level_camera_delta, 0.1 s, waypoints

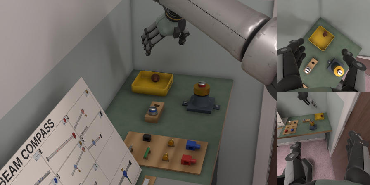R 588 482 1303, -80 50 33, 37 -2 93, 126, tips 0 -75 145, 23 74 147, 0 74 147, -23 74 147. L 70 580 1393, -17 84 52, 95 1 31, 104, tips 0 61 145, 23 -60 147, 0 -61 147, -23 -61 147. Base. Camera 778, -1 48 88, 100 2 0

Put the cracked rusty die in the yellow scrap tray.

R500500500500500500500 L500500500500500500519t500510501i500488500m500488500r500488500 B499500500
